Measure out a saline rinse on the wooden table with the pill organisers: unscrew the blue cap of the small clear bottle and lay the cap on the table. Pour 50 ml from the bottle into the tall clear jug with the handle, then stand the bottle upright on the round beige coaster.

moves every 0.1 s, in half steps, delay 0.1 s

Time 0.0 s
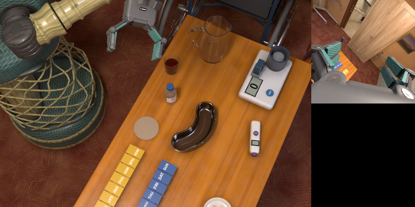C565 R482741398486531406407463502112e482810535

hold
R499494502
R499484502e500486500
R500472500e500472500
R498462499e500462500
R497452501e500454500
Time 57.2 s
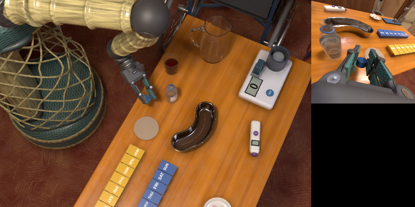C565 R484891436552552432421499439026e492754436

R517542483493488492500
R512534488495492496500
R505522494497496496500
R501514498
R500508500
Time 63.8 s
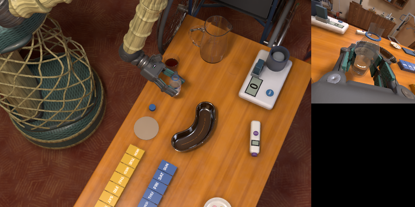C565 R512884447578535448449489415048e496748480

R559438539468504525500e465420570
R560434541466504526500e461424574
R555434543468504527500e458434575
R547438546469502528500e458442571
R542440548469498528500e459450565
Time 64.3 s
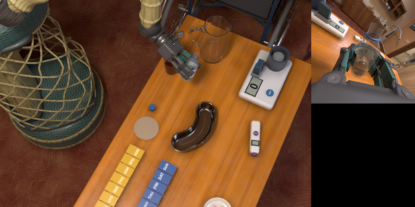C565 R527867458567535435453453425048e487728498

R535444552470496530500e458456562
R528448553472496531500e459458556
R523452550473494529500e464468549
R521458545473492529500e470474541
R520466538473490529500e475482535
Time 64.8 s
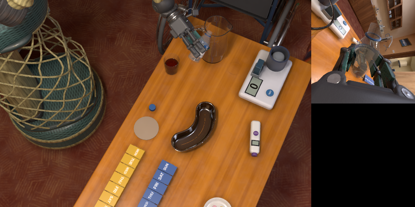C565 R535853471561535428474424441048e475716514

R518474533477490527500
R516480527480490524500
R514484522484492521500
R510488516488494516500
R506492511491496509500
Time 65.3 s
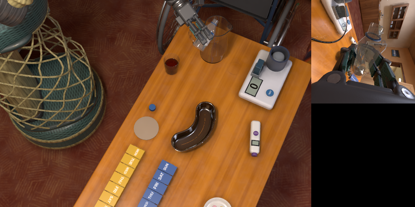C565 R540847479559534427497410456048e470713521

hold
hold
hold
R496498503495498506500
R495496506489494515500e497496501
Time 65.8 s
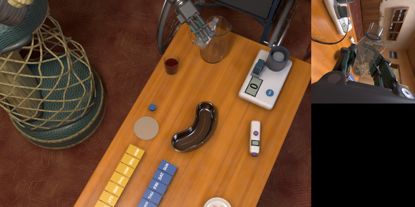C565 R540847480559534426501409459048e469713523

R499496506486492520500
R504496502484490521500
R504498497484490521500
R504500497484490521500
R504500497484490521500
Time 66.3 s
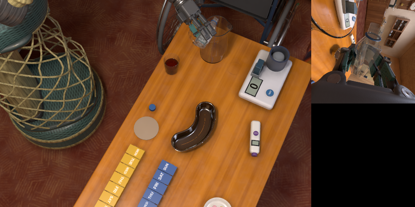C565 R541846481558534426521406473048e468712524

R504500497484490521500e499502502
R504498497485492517500
R504498497490494513500
R503498499493496510500
R502498501494496508500
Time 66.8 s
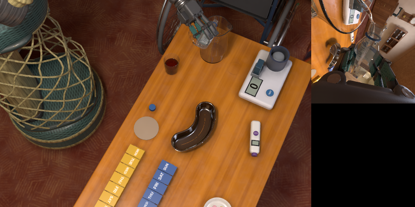C565 R542846480558534427538408488048e468713525

R503498499495496506500
R503500499495498506500
R502498501495498506500
R500496500496498505500
hold
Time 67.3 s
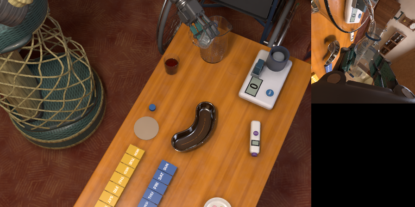C565 R542846480558534426544411493048e468713526

hold
hold
hold
hold
hold
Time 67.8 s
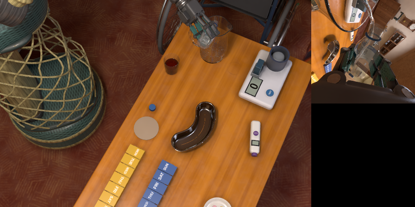C565 R542846480558534426545411494048e468713526

hold
hold
hold
hold
hold
